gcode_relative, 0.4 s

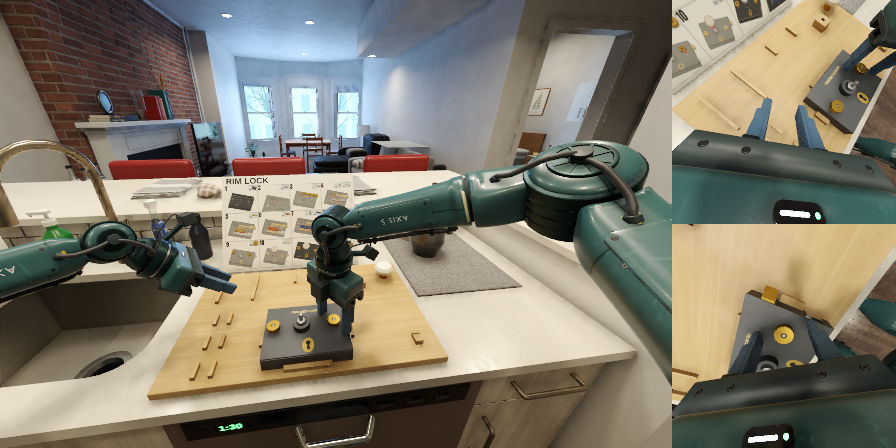R 489 -54 978, 0 0 -100, -81 -59 0, 62. L 563 167 1033, 34 -63 -69, -88 -48 0, 34. Base. Camera 121 -12 1359, 90 -11 -41, -13 -99 0

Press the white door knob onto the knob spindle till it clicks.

T1 G91 G1 X0.2 Y0.1 Z-0.4 A0.0 B0.1 C43.2 S62.3
